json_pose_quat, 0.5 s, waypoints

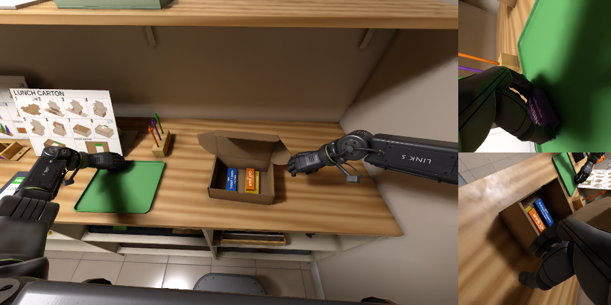R 469 -230 132, 27 -14 -95, -3 99 -15, 32, tips 12 17 104, 18 62 106, 4 62 106, -10 62 102, -23 64 92. L 533 529 23, 42 12 -90, -28 96 0, 54, tips 13 -4 105, 17 -70 106, 4 -71 105, -11 -67 102, -23 -67 92. Base. Head 3 50. Camera 131 5 633, 64 3 -77, 5 -100 0
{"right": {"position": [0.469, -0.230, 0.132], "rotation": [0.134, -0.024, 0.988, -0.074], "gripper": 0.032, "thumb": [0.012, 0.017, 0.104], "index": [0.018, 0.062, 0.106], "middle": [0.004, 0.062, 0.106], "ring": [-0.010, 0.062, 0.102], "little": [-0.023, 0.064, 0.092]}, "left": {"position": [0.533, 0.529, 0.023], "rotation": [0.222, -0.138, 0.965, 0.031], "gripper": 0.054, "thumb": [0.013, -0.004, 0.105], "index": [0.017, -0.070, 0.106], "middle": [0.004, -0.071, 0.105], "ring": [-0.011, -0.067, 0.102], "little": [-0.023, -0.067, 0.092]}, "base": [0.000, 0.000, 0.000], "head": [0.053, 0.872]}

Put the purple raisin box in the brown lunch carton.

{"right": {"position": [0.468, -0.230, 0.132], "thumb": [0.013, 0.017, 0.105], "little": [-0.023, 0.063, 0.092]}, "left": {"position": [0.524, 0.474, 0.085], "rotation": [0.222, -0.128, 0.966, 0.031], "gripper": 0.039, "thumb": [0.013, -0.016, 0.105], "index": [0.017, -0.062, 0.105], "middle": [0.004, -0.068, 0.105], "ring": [-0.011, -0.066, 0.102], "little": [-0.023, -0.066, 0.092]}}
